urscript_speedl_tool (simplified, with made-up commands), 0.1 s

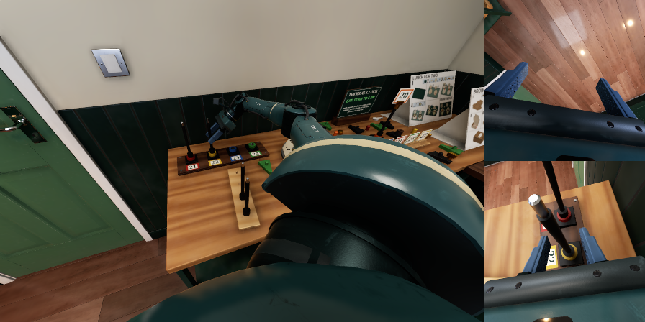R -141 385 621, -72 65 -26, -34 0 94, 48. L -473 281 -277, -1 100 0, -50 0 -86, 110. Base. Head -53 40. Camera 501, 0 64 77, 100 0 0

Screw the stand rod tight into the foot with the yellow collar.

right: speedl(in_tool([-0.129, 0.000, 0.098, -0.04, 0.14, -0.04]), a=5)
right: rq_move(144)
left: speedl(in_tool([0.000, 0.000, 0.000, 0.00, 0.00, 0.00]), a=5)
left: rq_move(0)
set_base([0.000, 0.000, 0.00])
set_head([0.00, 0.00])
